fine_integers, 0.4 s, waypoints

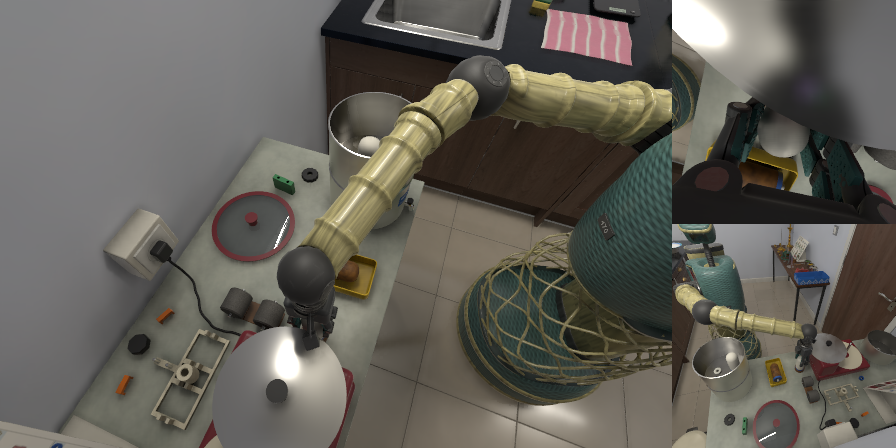R 847 261 101, 1 0 -100, 99 -14 1, 50. Camera 784 465 805, 4 -53 -85, -100 -9 0
84675,26081,10097,23674,20545,20,4994

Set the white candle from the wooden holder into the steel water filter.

84371,25020,18716,22942,21355,26,4017
